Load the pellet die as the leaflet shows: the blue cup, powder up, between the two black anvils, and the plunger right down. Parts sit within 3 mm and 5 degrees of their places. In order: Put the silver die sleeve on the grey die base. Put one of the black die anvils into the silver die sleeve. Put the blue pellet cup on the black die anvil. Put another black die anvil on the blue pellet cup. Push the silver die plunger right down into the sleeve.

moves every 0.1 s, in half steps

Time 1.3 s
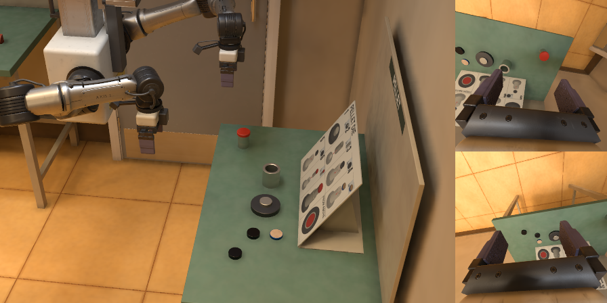C537 R454748594500600500512500599094e375704571 L506746680500600500511500599094e491714759

hold
B500500504
B500500514
B500500528
B500500542
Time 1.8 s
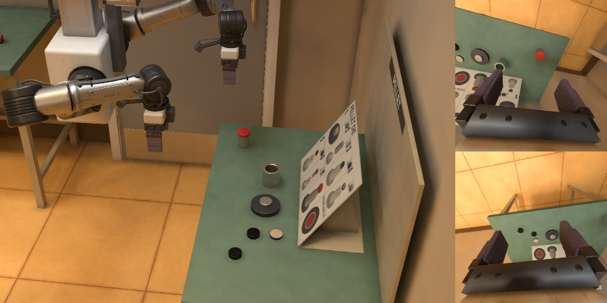C537 R460748598500600500506500600094e381704571 L508746686500600500506500600094e489714763

B500500554
B500500564
B500500572
B500500577
B500500578
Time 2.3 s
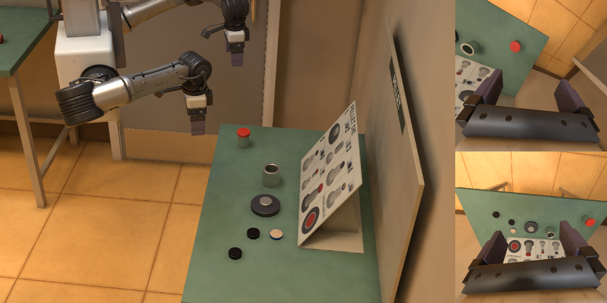C537 R483748616500600500484500599094e414704573 L511746713500600500484500599094e474714785

B500500577
B500500573
B500500566
B500500557
B500500546
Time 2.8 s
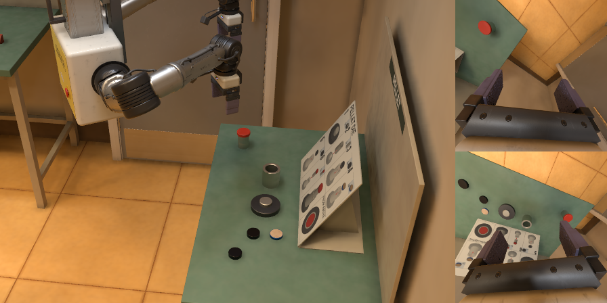C537 R505748645500600500459500591094e447704584 L506746746500600500458500591094e453714804

B500500533
B500500519
hold
hold
hold
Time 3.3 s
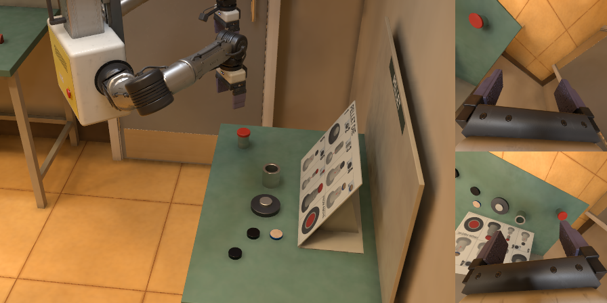C537 R508748651500600500454500589094e455704588 L504746751500600500454500589094e447714808

hold
hold
R513518499500500500482
R527540496
R545566493
R556582491
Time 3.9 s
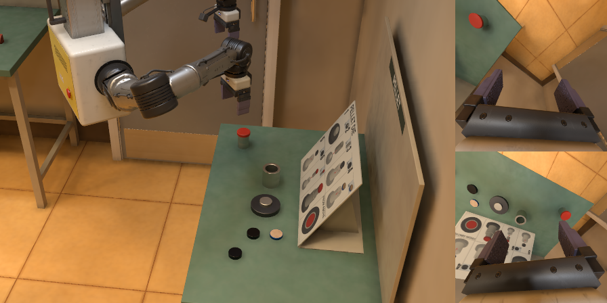C537 R513755650500600500454500589086e460707588 L504746751500600500454500589094e447714808

R563592491
R563594491
R563596491
R563598491
R563598491
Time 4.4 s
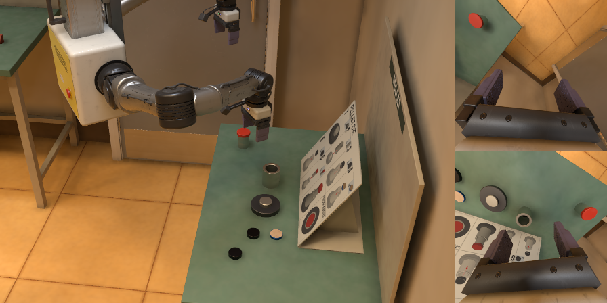C537 R529780648499600500454500589076e473718590 L504746751500600500454500589094e447714808

R560596492
R555590493
R548582493
R534564496
R518542498
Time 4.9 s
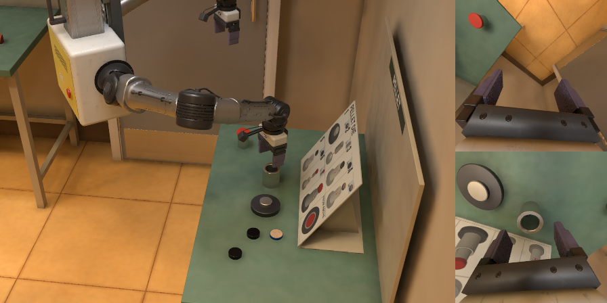C537 R542802646499600500454500589076e485723597 L504746751500600500454500589094e447714808

R507522500
R503512499
hold
hold
hold
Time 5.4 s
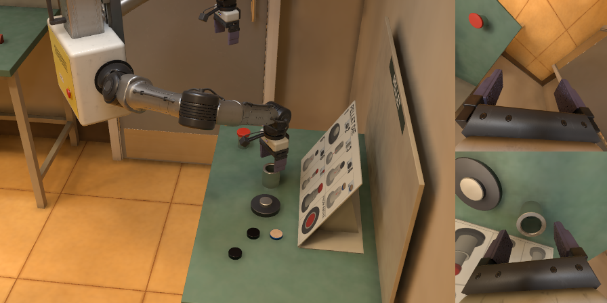C537 R543806646500600500454500589076e486724598 L504746751500600500454500589094e447714808

R500516500
R498532499
R497542501
R499542502
R500538500
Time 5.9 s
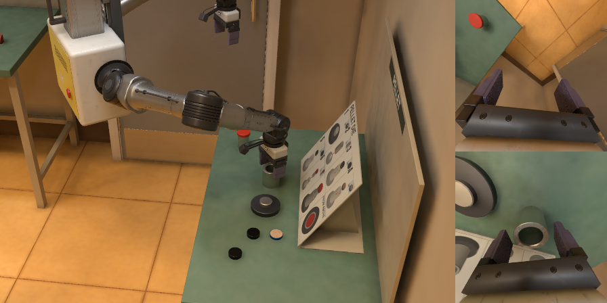C537 R542814646500600500454500589076e488726600 L504746751500600500454500589094e447714808

R500532500500500500460
R500520500500500500460
R500510500500500500460
hold
R500500500500500500460
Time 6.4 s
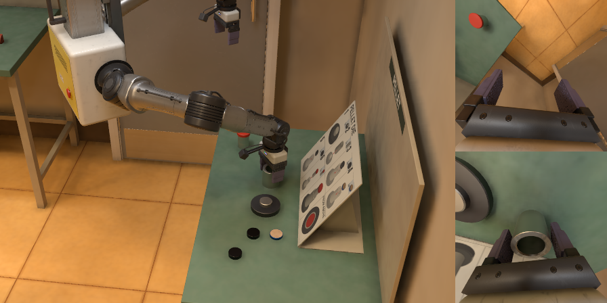C537 R542818646500600500454500589061e490727601 L504746751500600500454500589094e447714808

R500500500500500500460
R500500500500500500460
R500500500500500500490
R500500500500500500490
R500500500500500500490
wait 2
R498486489
R496472473
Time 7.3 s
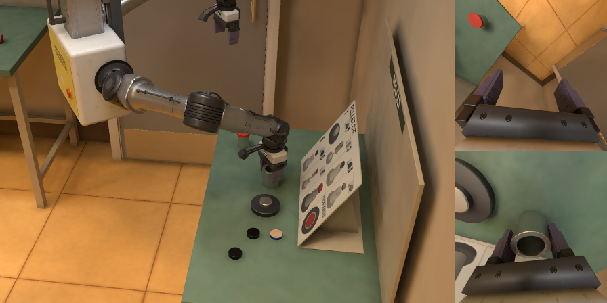C537 R542817644500600500454500589057e489727600 L504746752500600500454500589094e447714808

R495458456
R493450445
R490452441
R489462443e453510462
R489470443e467466485
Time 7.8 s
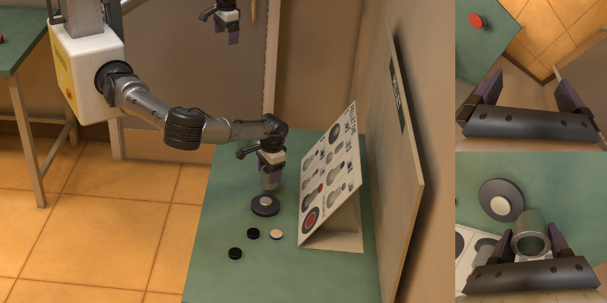C537 R539807630500600500454500589057e477732588 L504747751500600500454500589094e447714808

R493470438e468446494
R491476430e466458490
R488488427
R489504450
R496514473
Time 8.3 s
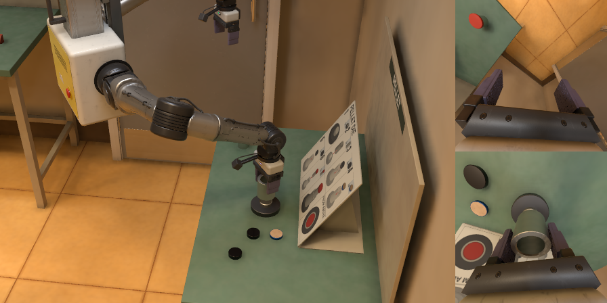C537 R536805615500600500454500589057e469723586 L504747751500600500454500589094e447714808

R502514494
R503508499
hold
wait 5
R501494498
hold
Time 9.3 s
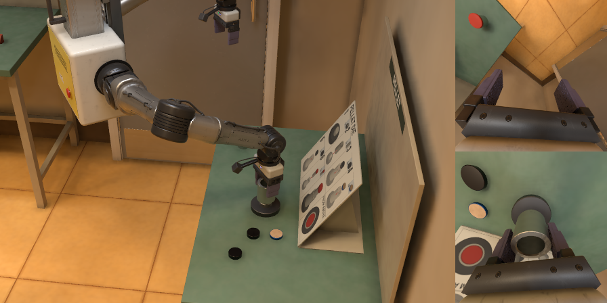C537 R537807615500600500454500589057e470724586 L504746751500600500454500589094e447714808

hold
hold
R502504501
R502512501
R502516501500502500500
R501510498500508500500
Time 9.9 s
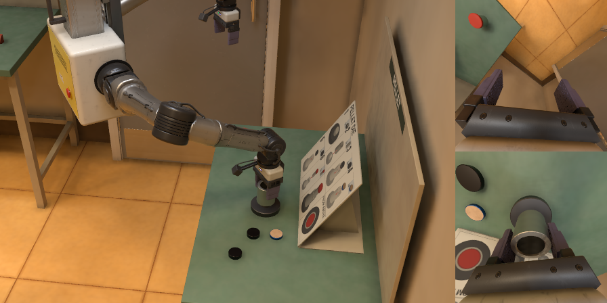C537 R537810615500600500455500589057e470726586 L504746751500600500454500589094e447714808

R501508498500520500500
R503508499500528500500
R503508499500530500500
R501510498500526500519
R501506498500516500500
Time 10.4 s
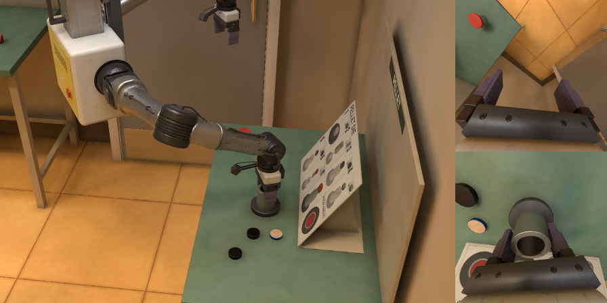C537 R537813615500600500477500597057e471728586 L504746751500600500454500589094e447714808

hold
hold
R497502501500500500500
hold
hold
hold
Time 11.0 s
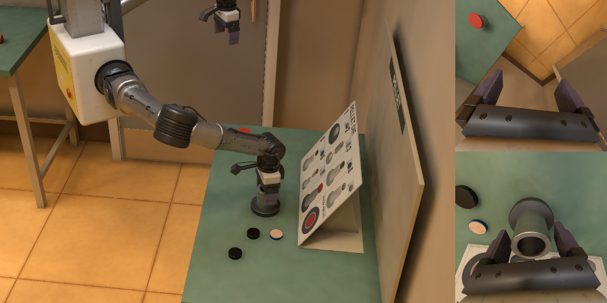C537 R537814615500600500478500597076e471728586 L504746751500600500454500589094e447714808

R500478500
R500454500500500500485
R499424494
R497410486
R489420466
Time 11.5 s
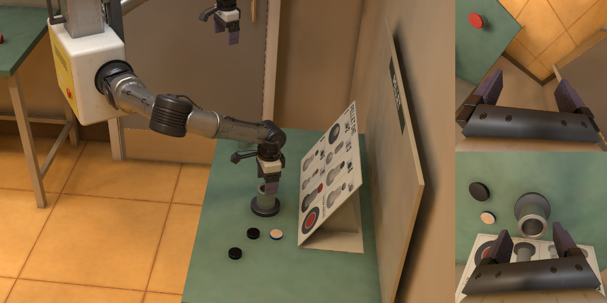C537 R537800614500600500478500597068e468719586 L504746751500600500454500589094e447714808

R480450446
R473494428
R471534417
R471564417
R474574426
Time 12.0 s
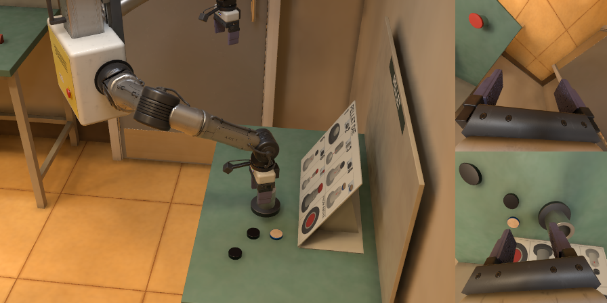C537 R530800595500600500478500597061e460715584 L504746751500600500454500589094e447714808

R478578438
R482572450
R489556466
R493538481
R497522493
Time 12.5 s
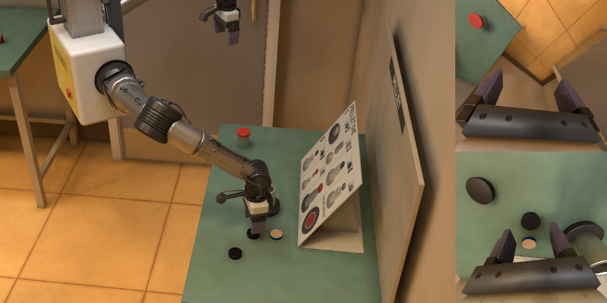C537 R526816584500600500478500597061e461722582 L504746751500600500454500589094e447714808

R499512497
hold
hold
R500500500
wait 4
R499500502
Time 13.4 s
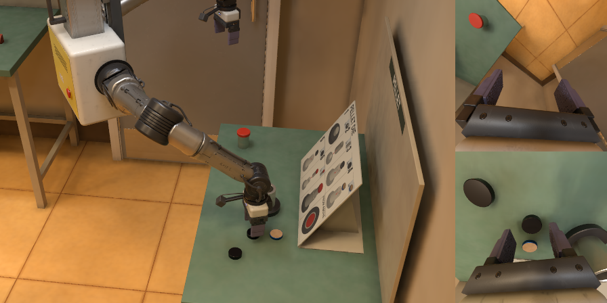C537 R526818584500600500478500597061e461723582 L504746751500600500454500589094e447714808

hold
hold
hold
R500514500
R499528502
R499532502
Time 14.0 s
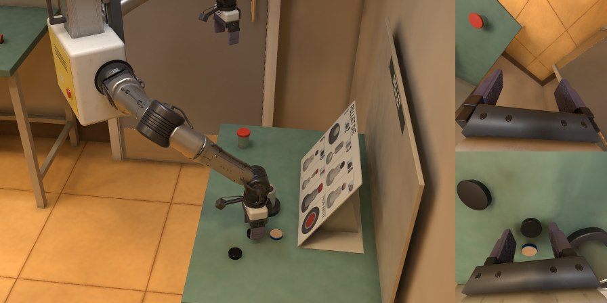C537 R526822584500600500478500597061e462724582 L504746751500600500454500589094e447714808

R499526502500500500460
R500518500500500500460
R500510500500500500460
R500504500500500500460
R500502500500500500460
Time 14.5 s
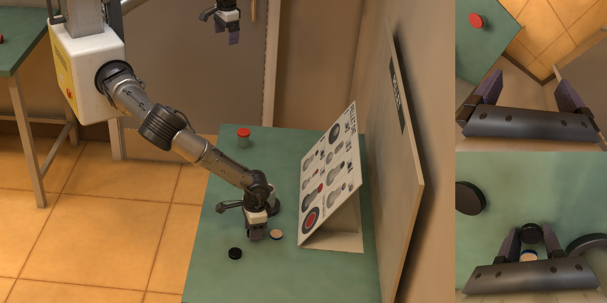C537 R526825584500600500478500597040e463727582 L504746751500600500454500589094e447714808

R500500500500500500460
R500500500500500500490
R500500500500500500490
R500500500500500500490
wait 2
R501482503
R501460506e491468506
R507432514
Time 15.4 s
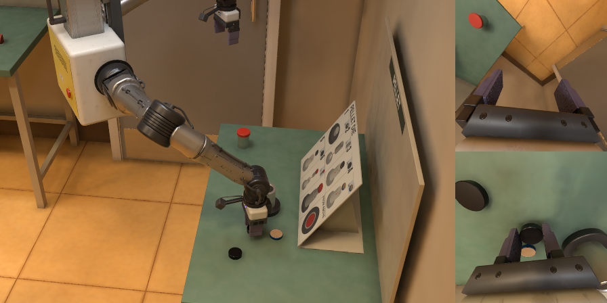C537 R526820585500600500478500597039e462724582 L504746751500600500454500589094e447714808

R511416526
R518414550
R522424565
R527440580
R530454586
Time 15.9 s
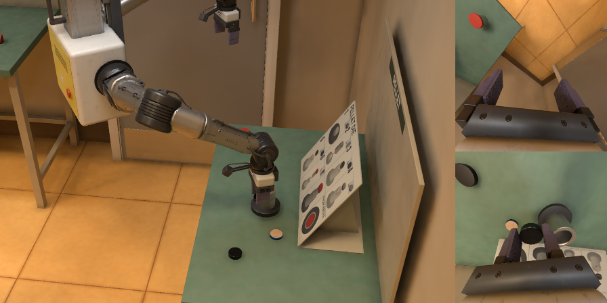C537 R531801600500600500478500597039e461716584 L504746751500600500454500589094e447714808

R529476583
R526492574e532518509
R517508554
R511514531501500498500
R504514512
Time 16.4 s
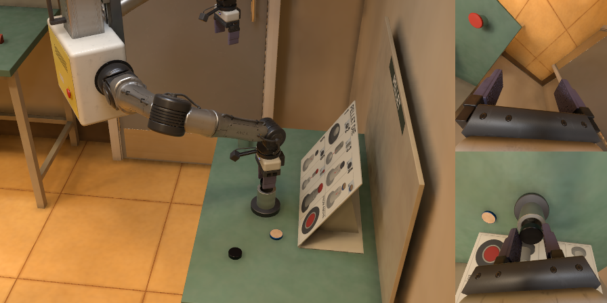C537 R536801615500600500478500597039e467720586 L504746751500600500454500589094e447714808

R502510501
hold
hold
hold
R500508500
R500516500500498500500
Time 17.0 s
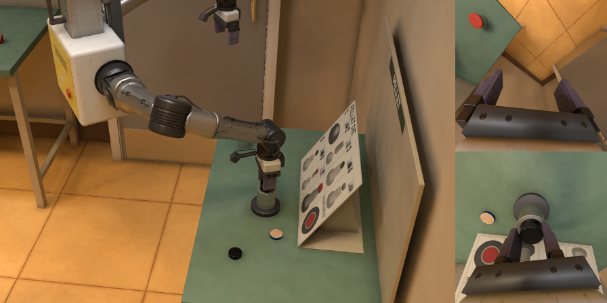C537 R536802615500600500478500597039e468721586 L504746751500600500454500589094e447714808

R500518500500488500500
R500514500500476500500
R500510500500468500500
R500508500500466500522
R500508500500476500500
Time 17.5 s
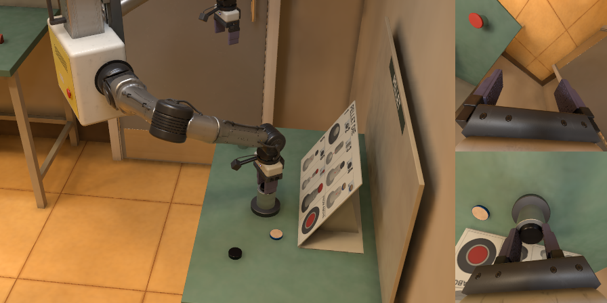C537 R536806615500600500461500592039e469725585 L504746751500600500454500589094e447714808

hold
hold
hold
hold
hold
hold
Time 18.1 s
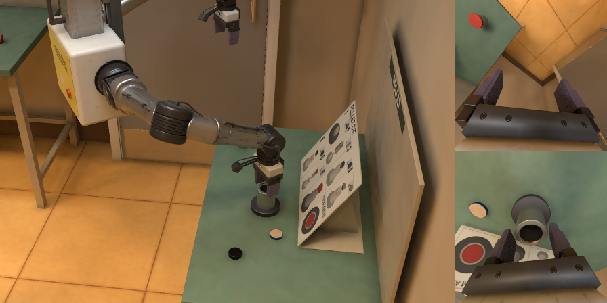C537 R536806615500600500454500589061e469725585 L504746751500600500454500589094e447714808

R503482485
R506466466
R514466430
R522482404
R525508392
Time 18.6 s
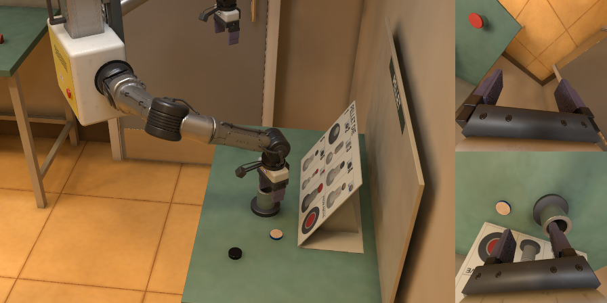C537 R540801599500600501454500589061e466722584 L504746751500600500454500589094e447714808

R522536397
R516564420
R512578446
R506570473
R502552489
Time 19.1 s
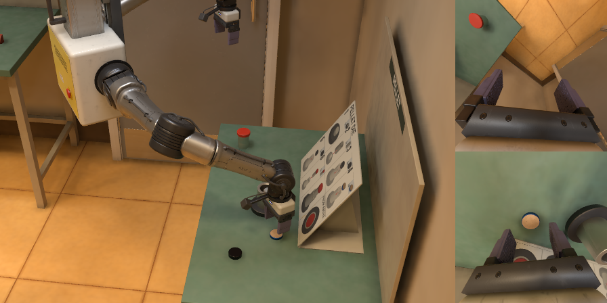C537 R543816584500600501454499589061e469734583 L504746751500600500454500589094e447714808

R501530498
R500516500
hold
hold
hold
R502512501
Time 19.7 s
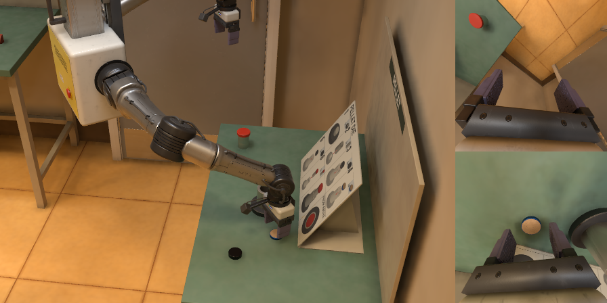C537 R543819583500600500454500589061e470737583 L504746751500600500454500589094e447714808

R502526501
R501530503
R501526503500500500460
R502516501500500500460
R501510498500500500460
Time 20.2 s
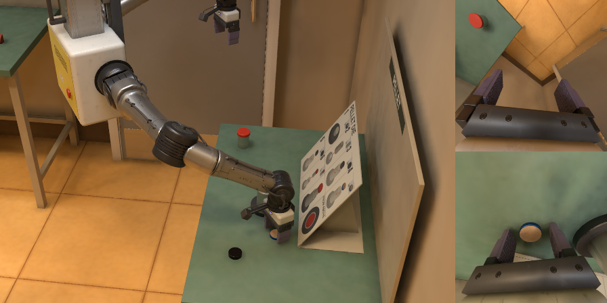C537 R543825584500600500454500589061e471742583 L504746751500600500454500589094e447714808

R500504500500500500460
R500502500500500500460
R500500500500500500460
hold
hold
hold
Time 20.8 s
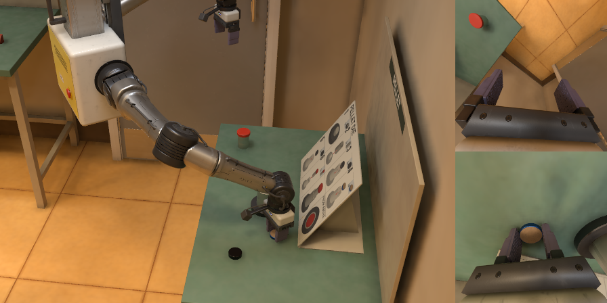C537 R543826584500600500454500589039e471742583 L504746751500600500454500589094e447714808

R499480502
R498456506
R496428517
R495414530e487430506
R490410548e486428507
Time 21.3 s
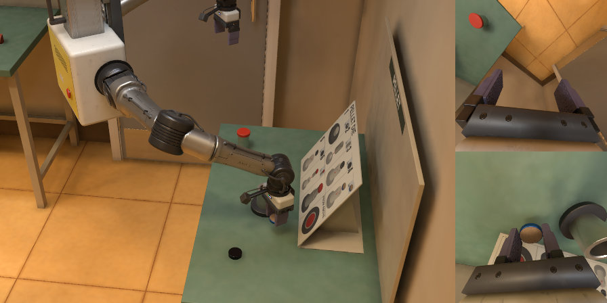C537 R543813587501600500454500589039e469732583 L504746751500600500454500589094e447714808

R485418567
R483432582500500500500
R480450590
R480476590
R482500579
